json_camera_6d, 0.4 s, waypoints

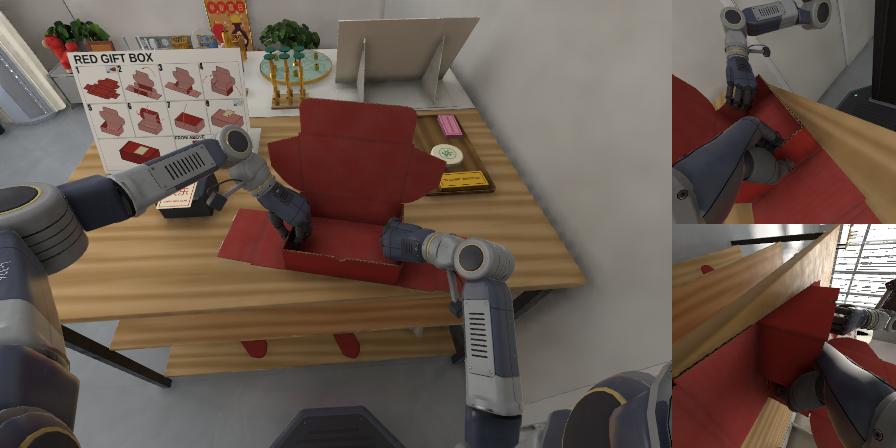R 142 32 690, 11 -22 97, -99 5 13, 0, tips 15 39 124, 21 52 126, 6 50 124, -13 47 121, -28 49 109. L -98 36 682, -1 68 73, -95 -23 21, 0, tips 16 -42 124, 22 -54 125, 3 -53 126, -12 -46 119, -28 -50 109. Base. Head -3 52. Camera 595, 0 -62 -79
{"right": {"position": [0.142, 0.032, 0.690], "rotation": [0.074, 0.974, 0.213, -0.991, 0.048, 0.127], "gripper": 0.000, "thumb": [0.015, 0.039, 0.124], "index": [0.021, 0.052, 0.126], "middle": [0.006, 0.050, 0.124], "ring": [-0.013, 0.047, 0.121], "little": [-0.028, 0.049, 0.109]}, "left": {"position": [-0.098, 0.036, 0.682], "rotation": [-0.311, 0.695, -0.648, -0.950, -0.234, 0.205], "gripper": 0.000, "thumb": [0.016, -0.042, 0.124], "index": [0.022, -0.054, 0.125], "middle": [0.003, -0.053, 0.126], "ring": [-0.012, -0.046, 0.119], "little": [-0.028, -0.050, 0.109]}, "base": [0.000, 0.000, 0.000], "head": [-0.048, 0.907]}

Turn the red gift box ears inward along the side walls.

{"right": {"position": [0.142, 0.040, 0.700], "rotation": [0.068, 0.985, 0.156, -0.992, 0.049, 0.119], "gripper": 0.000, "thumb": [0.019, 0.074, 0.105], "index": [0.019, 0.028, 0.114], "middle": [0.005, 0.042, 0.119], "ring": [-0.012, 0.042, 0.119], "little": [-0.028, 0.049, 0.109]}, "left": {"position": [-0.100, 0.040, 0.687], "rotation": [-0.318, 0.690, -0.650, -0.948, -0.245, 0.204], "gripper": 0.000, "thumb": [0.015, -0.074, 0.107], "index": [0.020, -0.036, 0.117], "middle": [0.006, -0.035, 0.114], "ring": [-0.012, -0.045, 0.119], "little": [-0.028, -0.050, 0.109]}, "base": [0.000, 0.000, 0.000], "head": [-0.048, 0.907]}
